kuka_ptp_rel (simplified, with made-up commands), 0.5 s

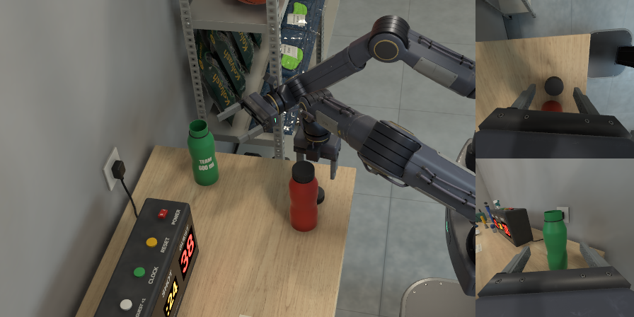R joints -5 66 -23 65 115 57 44, 761 -91 139, 70 71 -11, 71 -71 0, 100. L joints -11 58 29 76 -45 69 135, 517 -22 85, 0 0 -100, -99 16 0, 76. Torso joints 540. Camera 353 1129 1305, 22 -67 -71, -97 -23 -8

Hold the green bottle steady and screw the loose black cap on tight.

R: PTP_REL {A1 -0.85, A2 5.41, A3 1.02, A4 -9.71, A5 -0.63, A6 -4.43, A7 4.29}
L: PTP_REL {A1 1.20, A2 1.38, A3 -1.45, A4 1.48, A5 -1.00, A6 -3.24, A7 -0.11}
